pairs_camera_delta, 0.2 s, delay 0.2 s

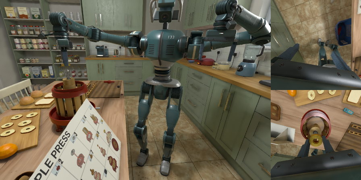R -376 -146 705, -3 94 35, -54 -31 78, 42. L 377 -153 620, -2 93 35, -92 -15 36, 110. Base. Camera 490, 2 -93 -35

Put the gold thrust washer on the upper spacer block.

R: position x=+2 y=+21 z=+7 rotation rx=+0.0 ry=+0.3 rz=-0.9 grip=-10 | L: position x=+0 y=+0 z=+0 | base forward=+0 left=+0 turn_left=+0.0
